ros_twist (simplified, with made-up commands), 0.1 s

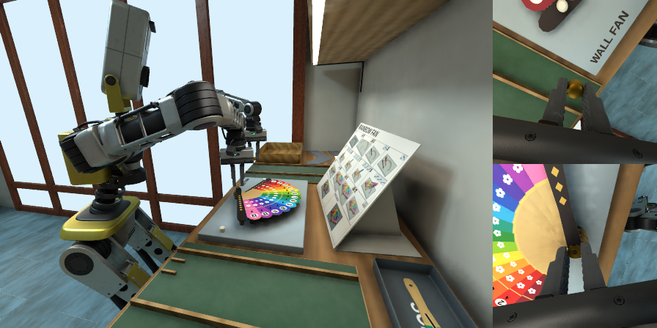R 401 -22 906, 0 0 -100, -100 -1 0, 16. L 482 198 939, 0 0 -100, -100 6 0, 20. Base. Camera 389 -778 1186, 6 96 -27, 100 -7 -4

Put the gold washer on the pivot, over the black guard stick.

right_twist: {linear: {x: -0.004, y: -0.002, z: -0.003}, angular: {x: 0.00, y: 0.00, z: 0.00}}
right_gripper: {position: 0.000}
left_twist: {linear: {x: 0.000, y: 0.000, z: 0.000}, angular: {x: 0.00, y: 0.00, z: 0.00}}
left_gripper: {position: 0.000}
cmd_vel: {linear: {x: 0.000, y: 0.000}, angular: {z: 0.00}}
